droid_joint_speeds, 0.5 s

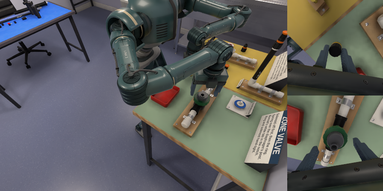R joints 91 42 -86 111 -88 94 125, 420 -150 121, 0 0 -100, 83 56 0, 86. L joints 83 10 -90 118 87 -100 147, 282 3 72, -1 15 -99, 63 -77 -12, 30. Torso joints 381. Base. Camera 522 -623 638, -44 45 -77, 76 65 -6

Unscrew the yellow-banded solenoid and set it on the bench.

[0.00, 0.00, 0.00, 0.00, 0.00, 0.00, 0.00, 0.22, 0.10, -0.18, -0.17, -0.19, 0.07, 0.10, -0.08, 1.00, -0.003, 0.000, 0.000, 0.000]
